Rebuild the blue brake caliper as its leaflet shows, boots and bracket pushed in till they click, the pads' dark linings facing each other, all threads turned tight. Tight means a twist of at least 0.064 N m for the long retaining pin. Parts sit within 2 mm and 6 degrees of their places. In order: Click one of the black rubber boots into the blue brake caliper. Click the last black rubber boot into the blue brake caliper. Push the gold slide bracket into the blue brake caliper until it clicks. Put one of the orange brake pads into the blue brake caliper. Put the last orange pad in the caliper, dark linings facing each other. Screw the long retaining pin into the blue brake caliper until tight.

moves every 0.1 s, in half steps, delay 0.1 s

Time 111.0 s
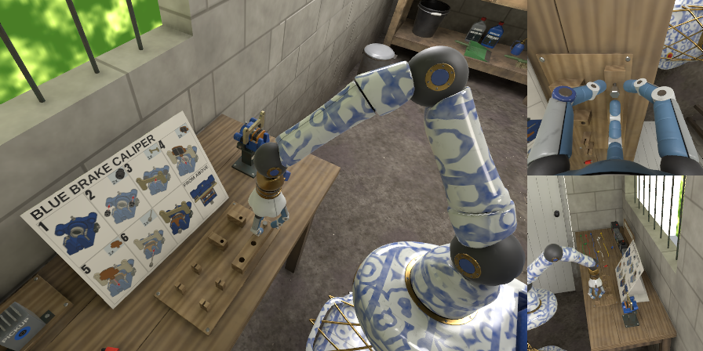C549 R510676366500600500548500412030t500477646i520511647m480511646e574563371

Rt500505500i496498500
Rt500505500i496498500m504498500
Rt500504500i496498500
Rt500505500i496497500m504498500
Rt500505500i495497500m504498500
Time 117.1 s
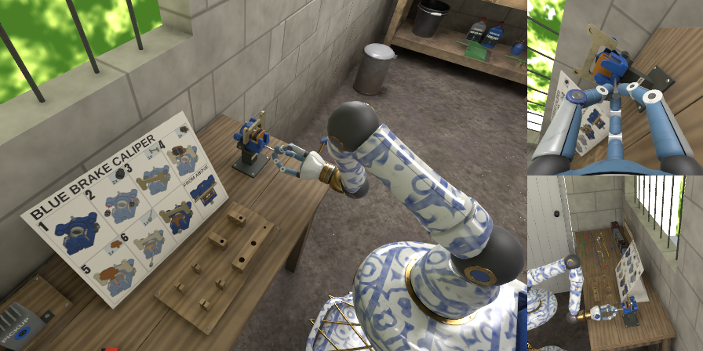C549 R519665424413502550501600499008t500489646i510507647m490507646e547591369

Rt499511495
Rt499511495
R496500504t499511494
R491500508t499510494
R485500508t498510494
R481500510t498510495
R479498511t498510495
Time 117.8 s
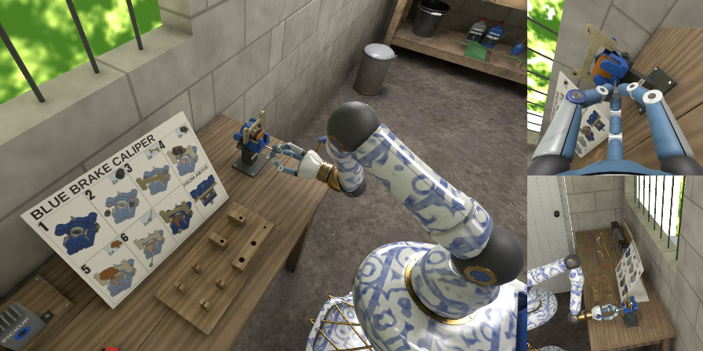C549 R517666425413502550501600499008t500489646i510507647m490507646e547591369

R481500512t498510495
R482500511t498511495
R485500508t498510495
R489500506t498511494
R492500503t498512494i483490489m513494493
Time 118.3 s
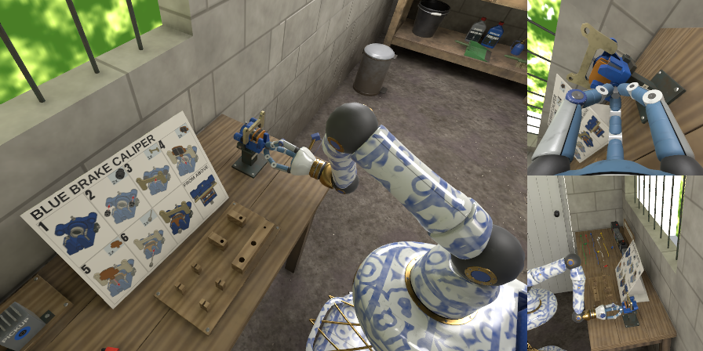C549 R512665428413501550501600499008t500489647i510507647m490507646e546591368

Rt498513493i482489488m514493492
R495500503t498515492i480488487m516492491
Rt498515491i479488485m517491490
Rt498515492i479488486
R495502503495500503500t498515492
R496502502463502523500t498515492e524486521
R496504502429504544500t498515492
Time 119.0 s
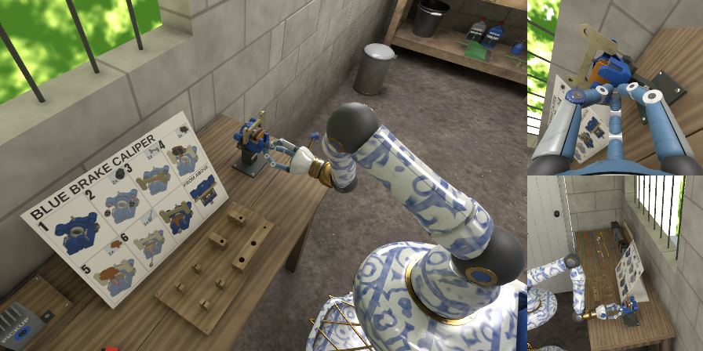C549 R512665428413502550500600498007t500489646i510507646m490507646e546591368

R496504502412502553500t498515492
R496502502408500555500t498516491
R496502502407498553500t498516491
R496502502407498553500t498516491i480489486m516492490e555488541
R496502502408500555500t498516491m517492490
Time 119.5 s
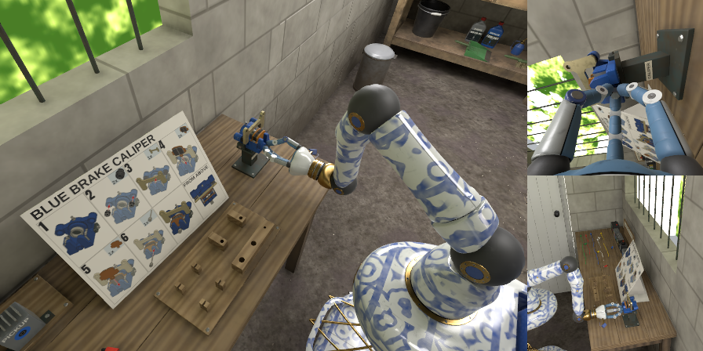C549 R512665428414500551460562433007t500489646i510506646m490506646e558586378

R496502502409500553500t498516491m516492490
R497502500407498553500t498515492m516492491
R497502500408498555500t498515492i481488487
R497502500408498555500t498515492
R496502502407498553500t498515491m517492490e558506531
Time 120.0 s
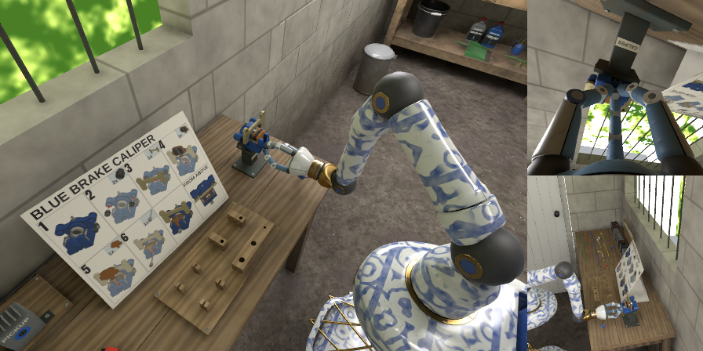C549 R512666428414500551451470418007t500489646i509507646m490507646e572585388

R497502500407498553500t498515492
R497502500408498555500t498515492m516492491
R497502500408498555500t498515492m516491490
R497500500415500550500t498515492
R497500500445500531500t498514492
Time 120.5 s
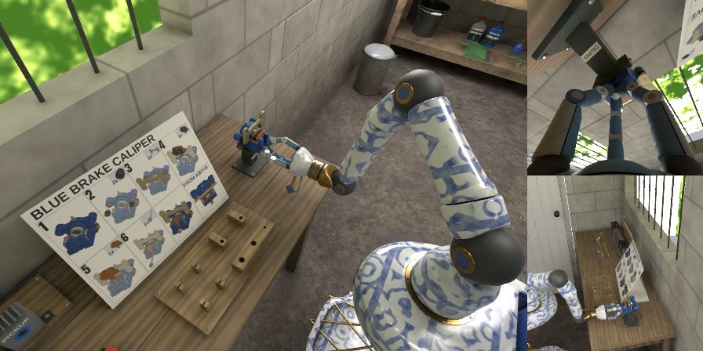C549 R512666428414499551487404476007t500490646i510507646m490507646e587588395

Rt498515492
R499500501496498502500t498515492m517491490
Rt498515492m516491490
Rt498515492m517490490
R499500501493500505500t498515492
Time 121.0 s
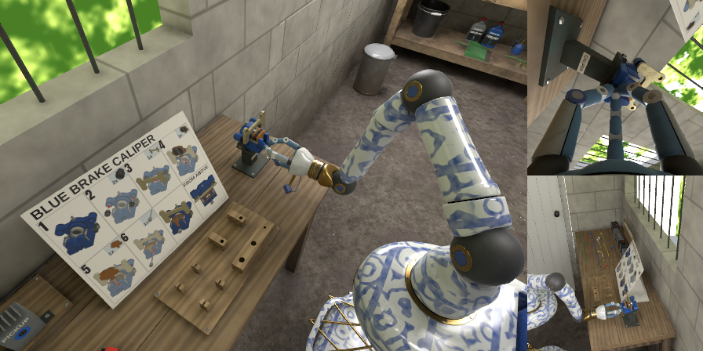C549 R512666428414500551500400500007t500489646i510507646m490507646e591588396

R497500500462500522500t498515492
R497500500429500541500t498515492e549520517
R499500501412500553500t498515491m516491490
R497500503408500555500t498515492m517490490
R497500503408500555500t498515492
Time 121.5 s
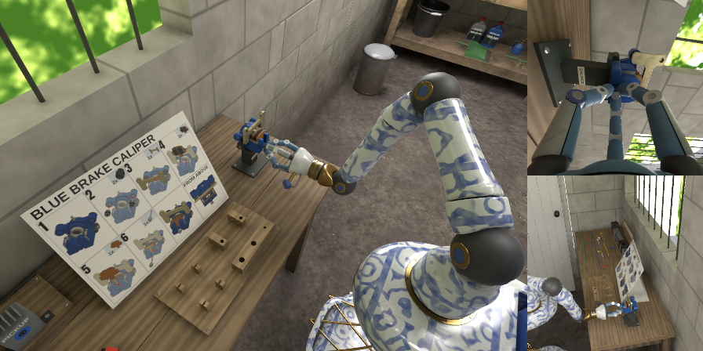C549 R512665428414500551525412541007t500489646i510507646m490507646e599592399

R499502501408500555500t498515492
R499502501408500555500t498515492
R499502501408498555500t498515492
R499502501408500555500t498515491
R499502501408500555500t498515491
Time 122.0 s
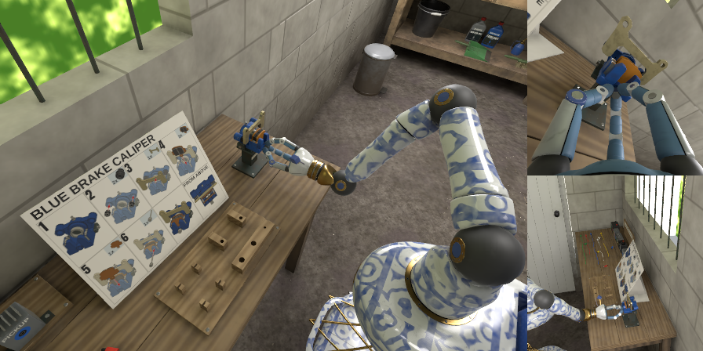C549 R511665428414500551551492585007t500489646i511506647m491507646e615601403

R499502501408500555500t498515492
R499502501408500555500t498515492
R499504501408500555500t498516492i479490487
R499504501408500555500t498516492m515490490
R499504501408500555500t498516491
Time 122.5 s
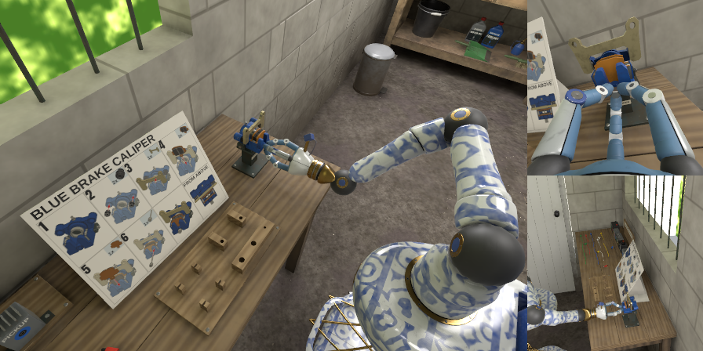C549 R511665428414501552533578553007t500489647i511505647m491507646e631617403

R499504501414500552500t498516491m515490490
R499504501447500533500t498516491i479491487
R499502501478500513500t498517491
Rt498517491
Rt498517491
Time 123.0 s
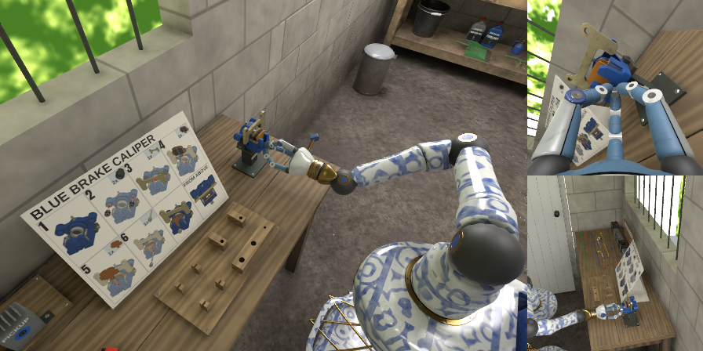C549 R511665428414500551500600500007t500488647i511505646m491506646e640633399

Rt498513493i484493490m511493493
R501502499t499504498i494498497m504497498
R505502497t500499500i501500500m499500500
R510500495t500499500i501500500m499501500
R510498495t500499500i501501500m499501500
R505498497t500499499i502501499m499501499
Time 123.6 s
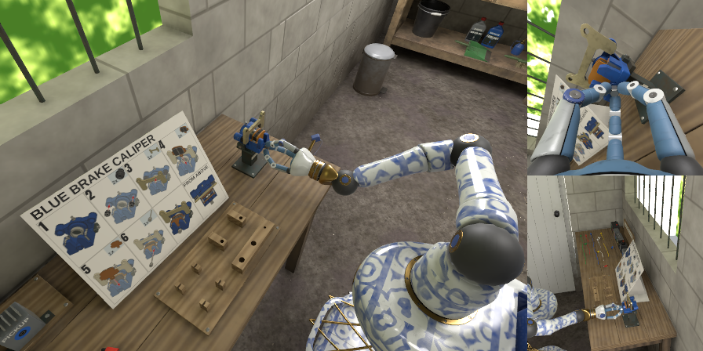C549 R513665427414501551501600499011t500485647i512506647m489507647e641633399

R501500499508500497500t500495499i504503499m495503499
R501500499540500477500t500494499i506504500m494503500
R500500500575500455500t500495500
R499500499593500444500
R499500501596500444500i501501500
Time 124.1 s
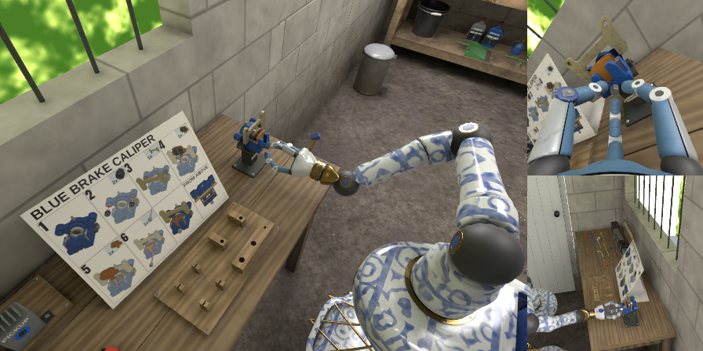C549 R513665427414500551522591536024t500479646i518510646m483510646e638625401

R500498500596500444500m499500500
R500500500596500444500
R500500500596500441500
R499500501596500441500
R499500499596500444500
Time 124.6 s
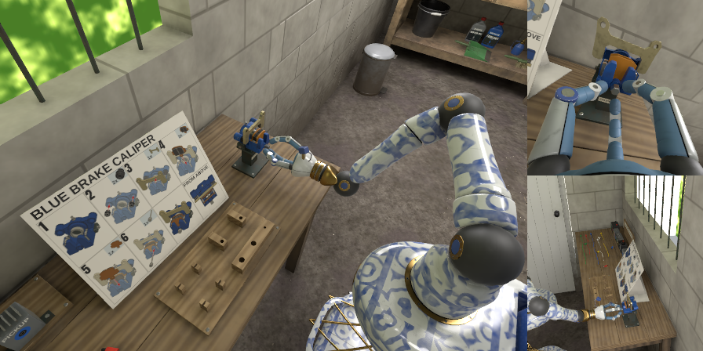C549 R513665427414500551551508586026t500479647i518510646m482510646e622605403

R499500499596502444500
R499500501597502442500
R499500501596500444500
R500500500596500444500
R500500500597502442500
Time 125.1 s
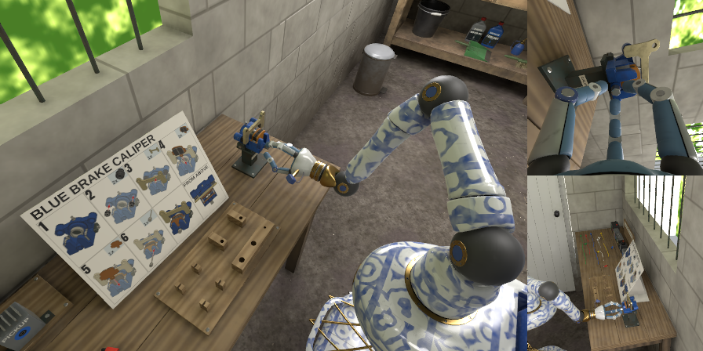C549 R513666427414499550529418549026t500479647i518510646m482510646e604593401

R499500499597502442500
R499500499595502442500
R500500500595502442500
R500500500596502444500
R500500500596500444500
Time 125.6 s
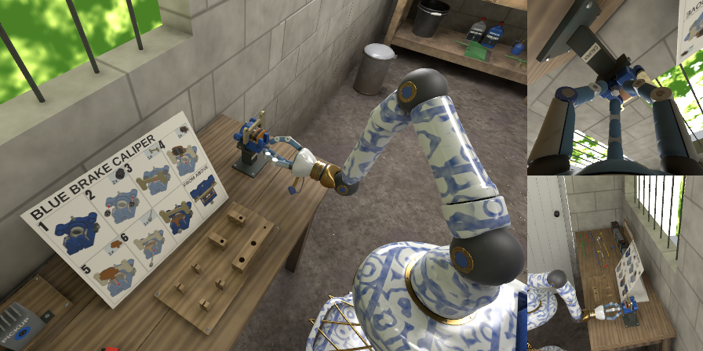C549 R513666427414500550479409463026t500479647i518510646m482510646e587587395

R500500500597500442500
R499498501597502442500e449494473
R497500500596502444500
R500500500596502444500
R499500499596500444500
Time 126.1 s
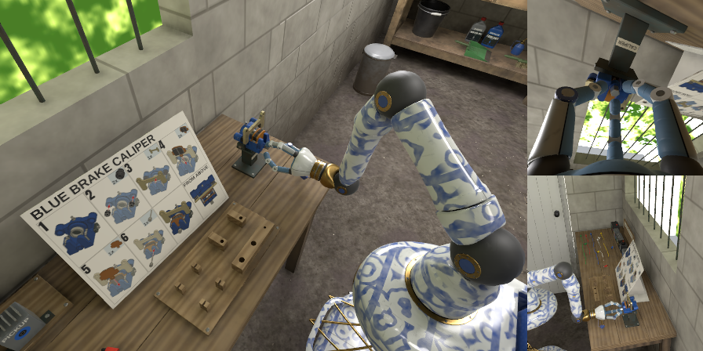C549 R513666427413500550450492414026t500479647i518510646m482510646e572585387

R499500499596500444500
R500500500596502444500
R497500500598502445500
R496500502596502444500e447518460
R495502503596502444500
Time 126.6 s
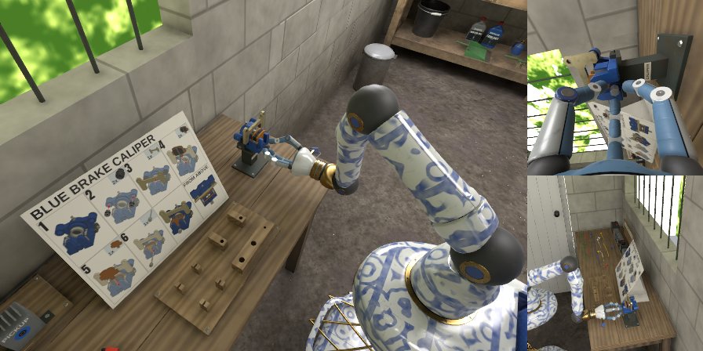C549 R513666427414501550472582450026t500479647i518510646m482510646e557587377

R496500502591502447500
R497500500558500468500
R500500500521500489500
R501500501
hold
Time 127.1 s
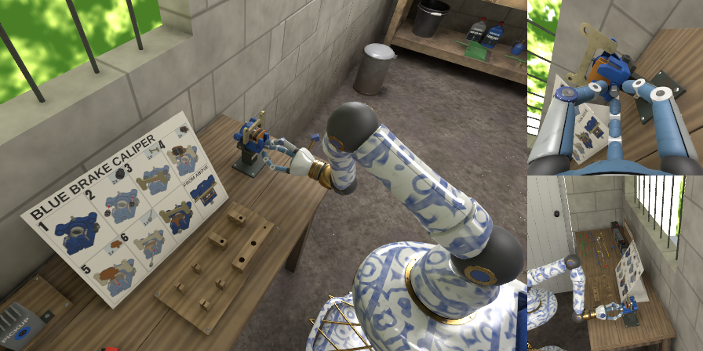C549 R512666428414501551501600500026t500479647i518510646m482510646e547591369

Rt500503500i498499500m502499500
Rt500505500i496498500m504498500
Rt500505500
Rt500505500i496498500m504498500
Rt500505500i496498500m504498500
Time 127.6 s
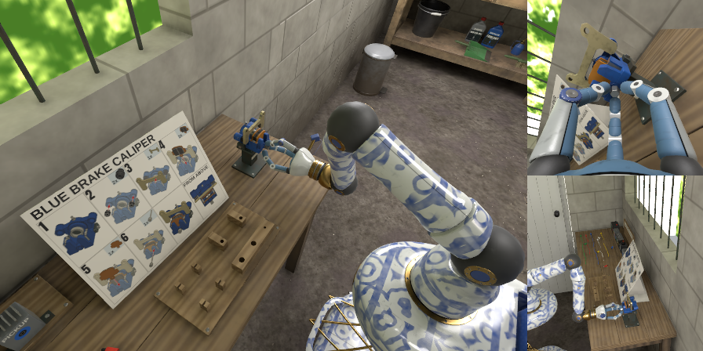C549 R512666428414501551500600500017t500484647i515509646m485508646e547591369

Rt500505500i496498500m504498500
Rt500500499i496498500m504498500
Rt500499499i496497500m504498500
Rt500502499i499499499m501500500
Rt500509497i492496496m507496496
Rt500515494i486492491m513492491
Rt500517491i481489487m518489487
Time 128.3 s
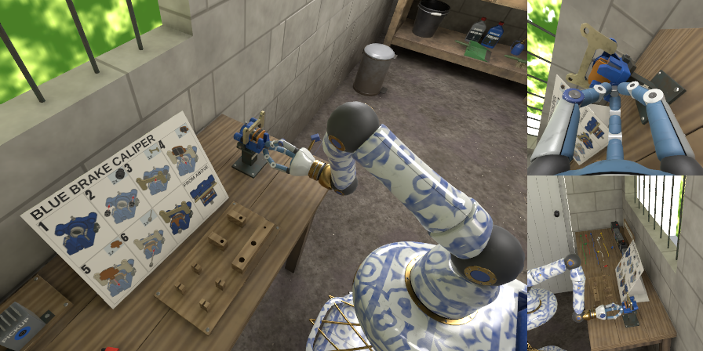C549 R512666428414501551500600499009t500487647i511506647m490506646e547591369

R500500500495500503500m517489488
R500500500460500523500
R500502500423500544500t500515492e548478540
R500502500405500555500
R499500501404500556500
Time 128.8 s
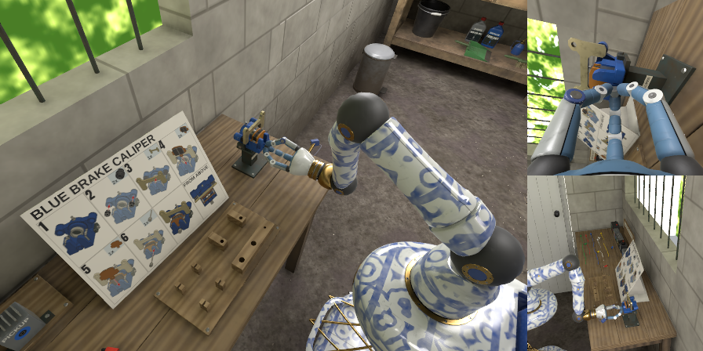C549 R512666428414500551479591463007t500488647i510506646m491505646e552589373

R499500501404500556500
R500502500403498558500
R500502500401498556500e560492541
R500502500401498556500
R500502500401498556500i484490489
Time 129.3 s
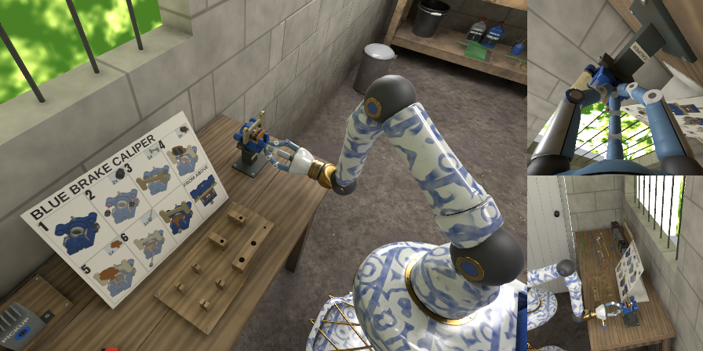C549 R512665428414500551449509414007t500488646i510506646m490505646e566585384

R500502500404498556500
R500502500404498556500
R500502500403498558500
R500502500403498558500e561514531
R500502500401498556500
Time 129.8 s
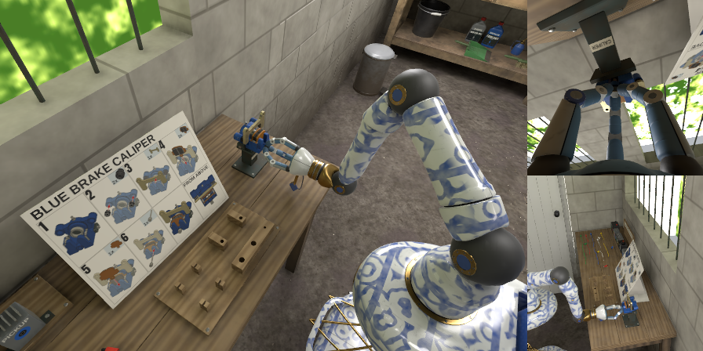C549 R512665428414499551472418450007t500488646i510506646m490506646e581586392

R500502500402498555500
R501502499404498556500
R501502499404500556500i483488488
R501502499403500558500e566532522
R501502499403500558500
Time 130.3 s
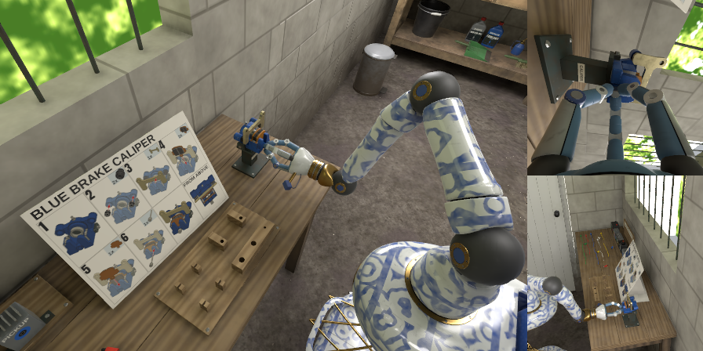C549 R512665428414500552522409536007t500489646i510507646m491506646e597590398

R501500499405498558500
R501500499405498558500
R501500499403500558500
R501500499403500558500
R501500499404500559500
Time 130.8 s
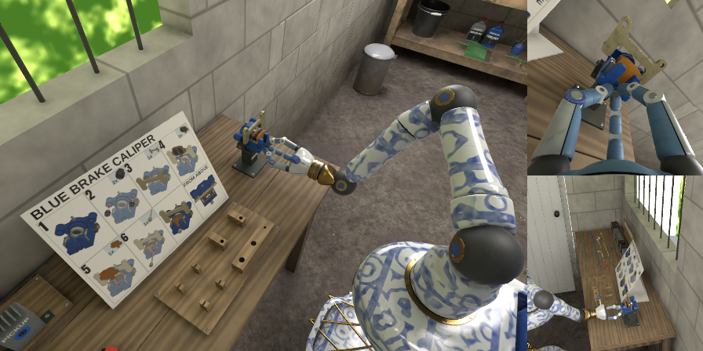C549 R512665428414500552552492585007t500489646i510506646m491506646e614600403

R501500499404500559500
R501500499403498558500
R501500499403498558500
R501500499404500556500
R501500499403500558500
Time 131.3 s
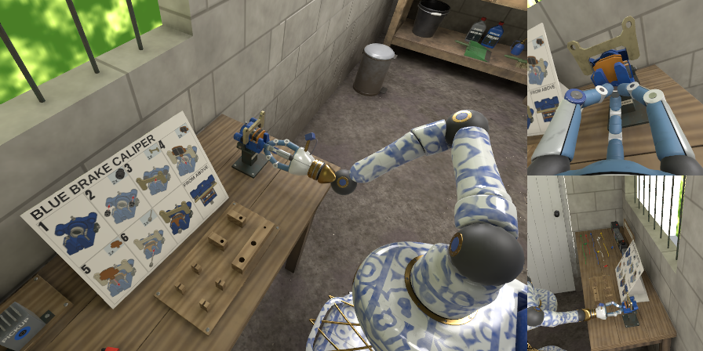C549 R512665428414501551530582549007t500488646i510506646m491506646e631617403

R501500499411500554500m517488488
R503500500444500536500
hold
R501500499497500500500
hold
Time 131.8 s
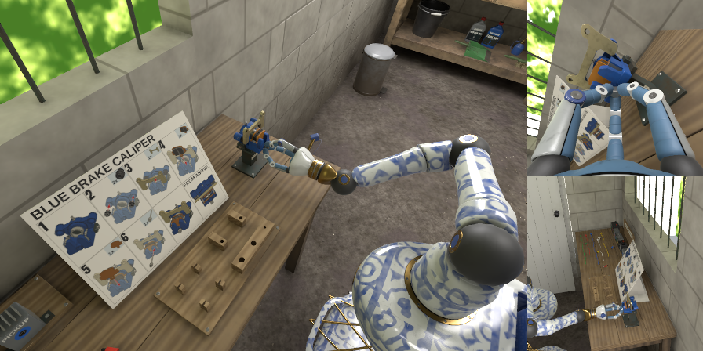C549 R512665428414500551500600500007t500489646i510506646m491506646e641634399

hold
R504500498t500511495i487491492m513490491
R507502495t500504498i495497497m505496497
R510502495t500499500i501500500m499500500
R510500495i501501500m499501500
R507500495t500499499i501501499m499501499
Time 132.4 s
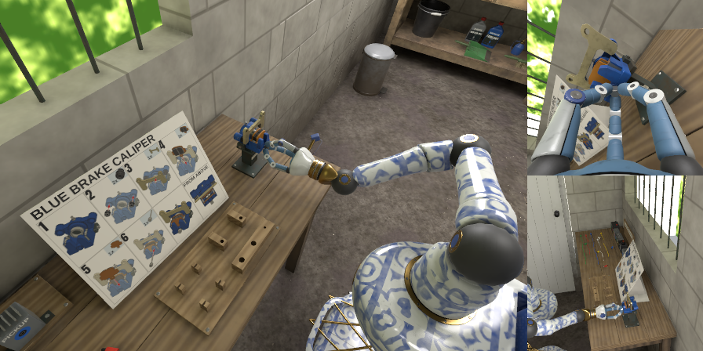C549 R512665428414501551500600499010t500487647i511507646m489507647e641633399

R503502497507500495500t500498499i502501499m499501499
R500502500540500477500t500494500i505503500m496503500
R499500499577500456500t500493501i506503501m494503501
R499502499593500444500
R500500500597500442500
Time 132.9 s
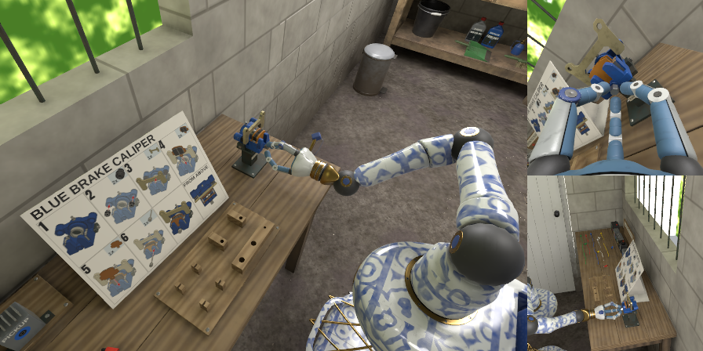C549 R513665427414500551517595528020t500481646i516509646m485509646e638626401

R500498500597500442500t500499500
R499500501595500442500m499500500
R499500501595500442500
R500500500596500444500
R499498499596502444500
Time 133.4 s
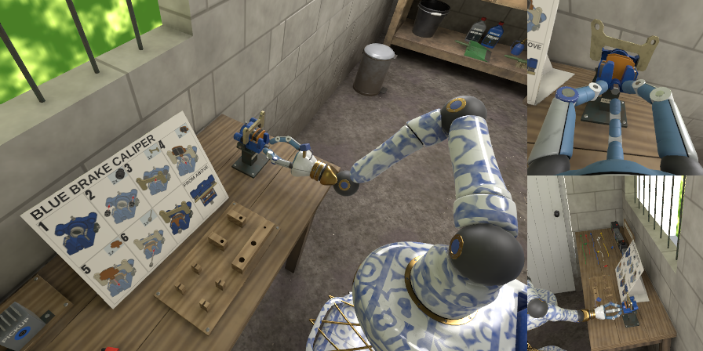C549 R513665427414500551550519585025t500479647i518510646m482510647e622606403

R499500499596502444500
R500500500597500442500
R499500501597500442500
R499500501596502444500
R499500499596502444500
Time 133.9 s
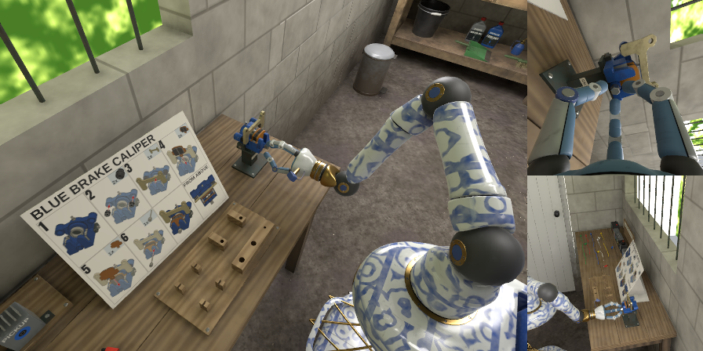C549 R513665427414499550533424556025t500479647i518510646m482510647e604593401

R500498500595502442500
R500500500595502442500
R499500499597500442500
R499500499597500442500
R500500500596502444500e448488477
